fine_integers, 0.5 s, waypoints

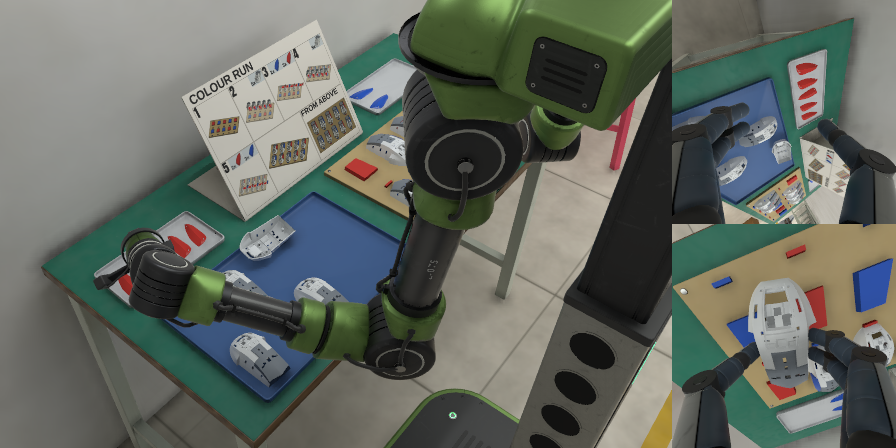R 407 -588 81, 10 11 -99, 24 96 13, 49, tips 0 -33 145, 12 33 147, -12 33 147. L 530 370 182, 43 -25 -87, 83 -27 49, 75, tips 0 47 145, 12 -46 147, -12 -46 146. Base. Camera -189 753 1050, 45 -55 -70, -77 -64 0
40709,-58823,8082,3836,30241,1881,4875,0,-3290,14492,1152,3307,14666,-1152,3283,14662,53017,37046,18220,21656,15273,2994,7537,0,4681,14550,1152,-4573,14677,-1151,-4560,14649,0,0,0

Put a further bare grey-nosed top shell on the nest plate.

39765,-63356,7361,802,31406,6,3340,0,-2001,14201,1151,2126,14380,-1152,2188,14462,53006,37048,18219,21651,15273,2991,7602,0,4705,14549,1151,-4639,14663,-1151,-4593,14649,3,7,2
